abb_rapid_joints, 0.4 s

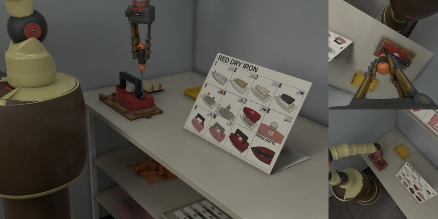R joints 12 -8 33 111 0 44 -33, 443 -88 243, 0 0 -100, -35 94 0, 31. Torso joints 252. Base. Camera -667 -1412 701, 63 68 -37, 74 -68 1
MoveAbsJ [12.2,-8.4,33.2,110.9,0.1,43.8,-33.0], vmax, fine, tool0;
g_MoveTo 30.5;
Set_torso [251.6];
Set_base [0.0,0.0,0.0];

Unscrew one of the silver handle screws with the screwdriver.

MoveAbsJ [12.7,-7.9,33.1,110.6,-0.3,44.1,21.5], vmax, fine, tool0;
g_MoveTo 21.5;
Set_base [0.2,-0.1,0.0];
